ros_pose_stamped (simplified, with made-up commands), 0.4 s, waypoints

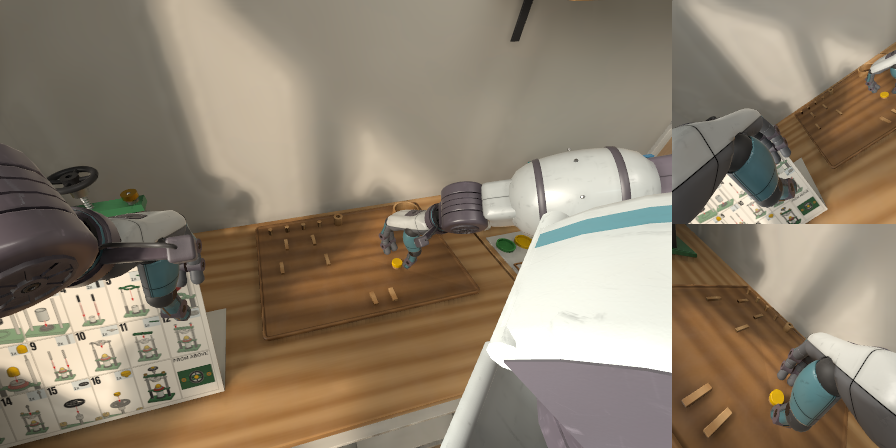R 381 -588 59, 0 0 -100, 94 -34 0, 42, tips 21 26 154, 34 89 155, 10 89 155. L 499 -133 295, 0 0 -100, -76 65 0, 36, tips 22 -30 153, 33 -86 155, 9 -86 154. Base. Head -52 42. Camera 181 -66 638, 46 -59 -66, -79 -62 0
right_pose: {position: {x: 0.3813, y: -0.5882, z: 0.0588}, orientation: {x: 0.819, y: 0.573, z: -0.002, w: 0.001}}
right_gripper: {position: 0.0423}
right_thumb: {thumb_x: 0.0213, thumb_y: 0.0264, thumb_z: 0.1536}
right_index: {index_x: 0.0335, index_y: 0.0891, index_z: 0.1550}
right_middle: {middle_x: 0.0095, middle_y: 0.0891, middle_z: 0.1548}
left_pose: {position: {x: 0.4986, y: -0.1331, z: 0.2950}, orientation: {x: 0.419, y: -0.908, z: 0.001, w: 0.001}}
left_gripper: {position: 0.0359}
left_thumb: {thumb_x: 0.0217, thumb_y: -0.0296, thumb_z: 0.1529}
left_index: {index_x: 0.0333, index_y: -0.0862, index_z: 0.1546}
left_middle: {middle_x: 0.0090, middle_y: -0.0857, middle_z: 0.1541}
base: {forward: 0.0000, left: 0.0000, turn_left: 0.000}
head: {pan: -0.907, tilt: 0.726}

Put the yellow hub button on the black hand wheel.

right_pose: {position: {x: 0.3829, y: -0.5885, z: 0.0364}, orientation: {x: 0.816, y: 0.578, z: 0.001, w: 0.003}}
right_gripper: {position: 0.0268}
right_thumb: {thumb_x: 0.0213, thumb_y: 0.0358, thumb_z: 0.1536}
right_index: {index_x: 0.0335, index_y: 0.0803, index_z: 0.1550}
right_middle: {middle_x: 0.0095, middle_y: 0.0814, middle_z: 0.1548}
left_pose: {position: {x: 0.4988, y: -0.1331, z: 0.2948}, orientation: {x: 0.415, y: -0.910, z: 0.002, w: 0.000}}
left_gripper: {position: 0.0355}
left_thumb: {thumb_x: 0.0223, thumb_y: -0.0296, thumb_z: 0.1530}
left_index: {index_x: 0.0333, index_y: -0.0861, index_z: 0.1546}
left_middle: {middle_x: 0.0088, middle_y: -0.0856, middle_z: 0.1537}
base: {forward: 0.0000, left: 0.0002, turn_left: 0.000}
